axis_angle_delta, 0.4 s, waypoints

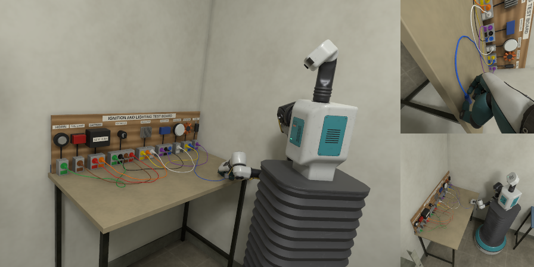R 208 -395 0, -43 -41 -80, 68 -73 0, 8, tips 17 30 106, 18 63 108, 6 43 74, -10 40 66, -21 39 59. Base. Camera 632 930 555, -17 -96 -22, -98 14 12

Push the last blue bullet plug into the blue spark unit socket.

position: -0.1 0.0 -0.4; rotation: 0.49 -0.86 -0.16 0.1; gripper: 0.2; thumb: 0.0 0.4 0.0; index: 0.1 -0.6 0.0; middle: 0.0 0.0 0.0; ring: 0.0 0.0 0.0; little: 0.0 0.0 -0.1
base: 0.0 0.0 0.0
